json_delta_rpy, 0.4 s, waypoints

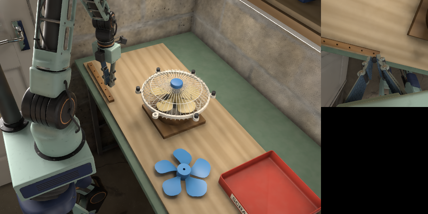R 296 306 114, 0 0 -100, 50 -86 0, 14. Base. Camera 7 -619 913, 36 61 -70, 88 -47 5

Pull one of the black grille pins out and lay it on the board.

{"arm": {"position": {"x": -1.2, "y": 5.9, "z": -36.5}, "rotation": {"roll": 0.5, "pitch": -0.2, "yaw": -0.1}, "grip": 0.00}, "base": {"forward": -0.1, "left": -0.2, "turn_left": 0.0}}
